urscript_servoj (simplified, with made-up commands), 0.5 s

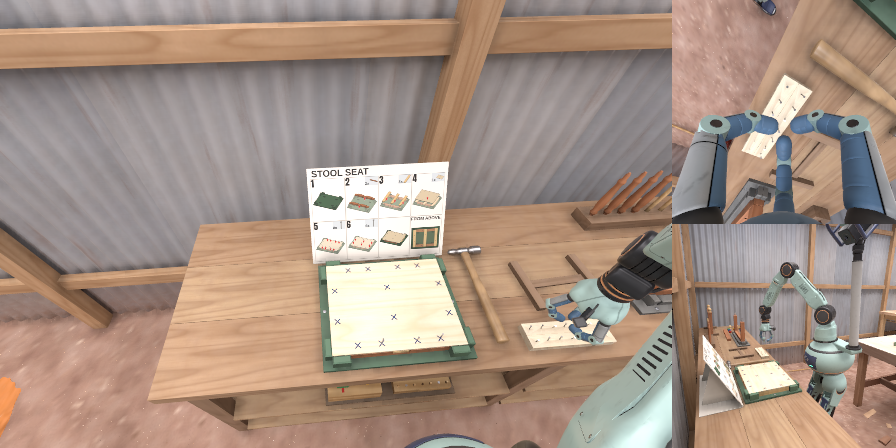R joints 51 34 113 8 31 -57, 283 -353 910, 0 1 -100, 100 -1 0, 16, tips 0 -16 133, 14 8 133, -13 8 132. Torso joints 313. Base. Head -5 48. Camera 48 203 1564, 67 -6 -74, -9 -100 0
servoj([0.8831, 0.5853, 1.9694, 0.1406, 0.5489, -0.9948])
rq_move(227)
set_thumb([0.000, -0.016, 0.133])
set_index([0.014, 0.008, 0.133])
set_middle([-0.013, 0.008, 0.132])
set_torso([0.313])
set_base([0.000, 0.000, 0.0000])
set_head([-0.0859, 0.8387])

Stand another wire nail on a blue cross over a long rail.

servoj([0.9704, 0.8050, 1.7399, 0.1283, 0.5569, -1.0697])
rq_move(226)
set_thumb([0.000, -0.016, 0.132])
